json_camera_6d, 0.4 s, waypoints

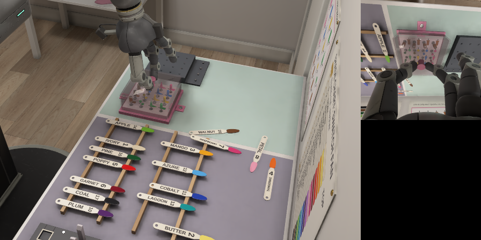R -76 -108 1077, 20 74 65, 28 -67 68, 17, tips 0 -21 175, 30 95 176, 0 20 177, -30 95 176. Base. Camera 739, 3 -73 -68
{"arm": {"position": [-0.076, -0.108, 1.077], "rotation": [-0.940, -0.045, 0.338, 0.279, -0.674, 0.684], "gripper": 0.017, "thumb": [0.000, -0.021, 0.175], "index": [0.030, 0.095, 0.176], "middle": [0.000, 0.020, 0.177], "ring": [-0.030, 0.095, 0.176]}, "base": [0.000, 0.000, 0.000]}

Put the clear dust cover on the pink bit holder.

{"arm": {"position": [-0.076, -0.108, 1.077], "rotation": [-0.939, -0.040, 0.342, 0.278, -0.673, 0.685], "gripper": 0.024, "thumb": [0.000, -0.025, 0.176], "index": [0.030, 0.095, 0.176], "middle": [0.000, 0.025, 0.178], "ring": [-0.030, 0.095, 0.176]}, "base": [0.000, 0.000, 0.000]}
